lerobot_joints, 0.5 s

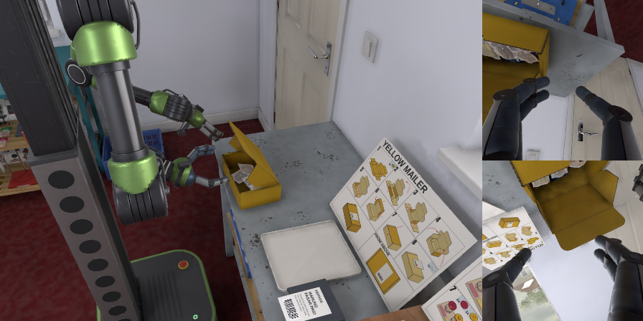R joints -90 -30 102 -61 -108 36, 304 -84 209, 96 21 -18, -14 94 32, 98, tips 0 -58 146, 12 57 148, -12 57 147. L joints -40 -28 110 -50 -91 -24, 361 174 147, 64 3 -77, -12 99 -6, 40, tips 0 29 146, 12 -28 147, -12 -28 146. Torso joints 796. Base. Camera 121 -993 977, 21 74 -63, 95 -30 -3
{"right_j1.pos": -90.1, "right_j2.pos": -30.2, "right_j3.pos": 102.0, "right_j4.pos": -60.7, "right_j5.pos": -108.3, "right_j6.pos": 36.2, "right_grip.pos": 78, "right_thumb_x.pos": 0.0, "right_thumb_y.pos": -58.2, "right_thumb_z.pos": 146.1, "right_index_x.pos": 11.5, "right_index_y.pos": 56.9, "right_index_z.pos": 147.5, "right_middle_x.pos": -11.5, "right_middle_y.pos": 56.8, "right_middle_z.pos": 147.1, "left_j1.pos": -40.1, "left_j2.pos": -27.8, "left_j3.pos": 109.7, "left_j4.pos": -50.3, "left_j5.pos": -91.2, "left_j6.pos": -23.5, "left_grip.pos": 32, "left_thumb_x.pos": 0.0, "left_thumb_y.pos": 29.0, "left_thumb_z.pos": 145.5, "left_index_x.pos": 11.5, "left_index_y.pos": -27.7, "left_index_z.pos": 146.6, "left_middle_x.pos": -11.5, "left_middle_y.pos": -27.9, "left_middle_z.pos": 146.4, "t1.pos": 795.6, "forward.pos": 0.0, "left.pos": 0.0, "turn_left.pos": 0.0}

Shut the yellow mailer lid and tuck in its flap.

{"right_j1.pos": -71.2, "right_j2.pos": -19.2, "right_j3.pos": 121.4, "right_j4.pos": -47.4, "right_j5.pos": -112.8, "right_j6.pos": 30.7, "right_grip.pos": 100, "right_thumb_x.pos": 0.0, "right_thumb_y.pos": -74.0, "right_thumb_z.pos": 145.4, "right_index_x.pos": 11.5, "right_index_y.pos": 73.1, "right_index_z.pos": 146.8, "right_middle_x.pos": -11.5, "right_middle_y.pos": 73.1, "right_middle_z.pos": 146.4, "left_j1.pos": -4.5, "left_j2.pos": 2.1, "left_j3.pos": 91.3, "left_j4.pos": -23.5, "left_j5.pos": -103.4, "left_j6.pos": -79.2, "left_grip.pos": 32, "left_thumb_x.pos": 0.0, "left_thumb_y.pos": 29.1, "left_thumb_z.pos": 145.5, "left_index_x.pos": 11.5, "left_index_y.pos": -27.7, "left_index_z.pos": 146.6, "left_middle_x.pos": -11.5, "left_middle_y.pos": -28.1, "left_middle_z.pos": 146.3, "t1.pos": 795.6, "forward.pos": 0.1, "left.pos": 0.1, "turn_left.pos": 0.0}
